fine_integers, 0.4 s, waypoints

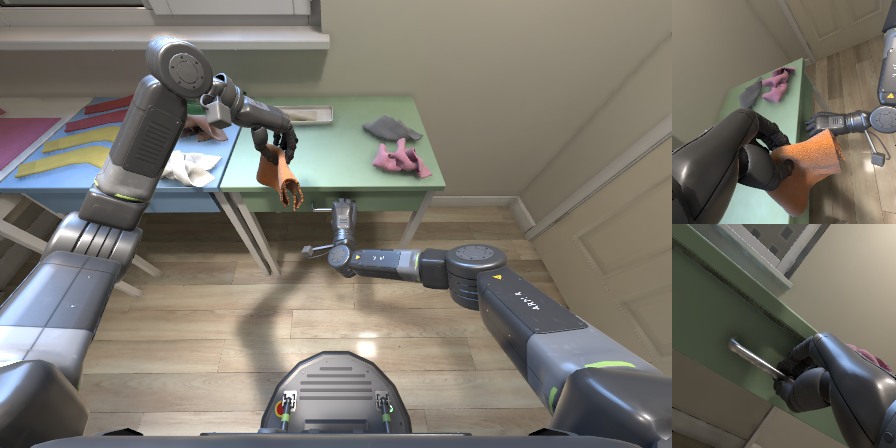R 625 -7 668, 74 0 -67, 67 0 74, 0, tips 17 44 122, 23 53 124, 5 51 124, -12 56 122, -27 60 110. L 547 125 946, 0 0 -100, -50 87 0, 6, tips 14 -40 123, 21 -60 125, 4 -62 125, -13 -57 122, -28 -57 109. Base. Head 0 48. Camera 134 1 1290, 57 0 -82, 0 -100 0
62546,-708,66799,17270,17269,7671,0,1674,4357,12181,2281,5327,12420,528,5112,12372,-1218,5585,12157,-2698,6033,10966,54654,12461,94643,8121,-30308,12,647,1396,-3954,12262,2128,-6030,12526,404,-6170,12489,-1253,-5687,12151,-2771,-5739,10942,0,0,0,0,8368

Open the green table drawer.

60649,-538,67255,17331,17206,7800,0,2041,7427,10437,1953,3592,11557,513,4411,11959,-1170,5097,11941,-2700,5576,10833,54540,12451,94731,8134,-30324,6,0,1705,-5451,11664,2048,-4966,12131,439,-5736,12349,-1243,-5596,12111,-2773,-5821,10944,-8,1,-1,-21,8370
